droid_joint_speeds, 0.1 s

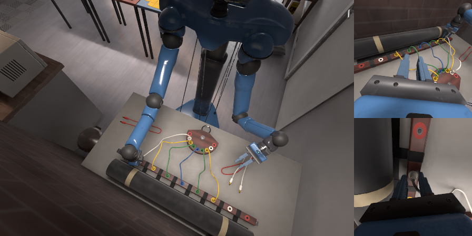R joints -6 54 44 0 -99 -102, 710 -152 57, -1 0 -100, -95 -30 1, 30. L joints 45 17 122 66 -102 139, 514 369 241, 74 -51 -43, -57 -82 -1, 22. Torso joints 611. Base. Camera 774 158 1080, -38 -20 -90, -44 90 -1

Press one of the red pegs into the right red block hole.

[0.01, -0.01, 0.29, 0.03, -0.26, 0.22, 0.68, 0.00, 0.00, 0.01, 0.00, 0.00, 0.00, 0.76, 0.000, 0.000, 0.000, 0.00]
